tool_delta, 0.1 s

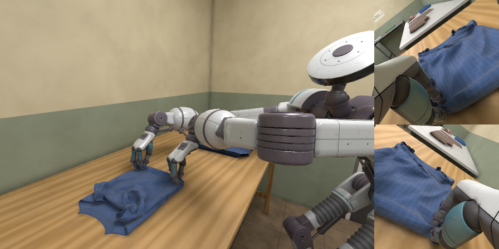R -217 420 828, -6 99 -8, -57 -10 -82, 0, tips 21 47 153, 29 66 155, 6 64 153. L -44 418 705, -6 99 -9, 58 11 81, 2, tips 22 -37 154, 34 -57 153, 6 -62 154. Base. Camera 454, 0 24 97, 100 0 0

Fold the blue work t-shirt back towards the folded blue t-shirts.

R499504483t503523491i499483492m501494497 L500497484500500500498t502472491i495512494m500507496 B500500500
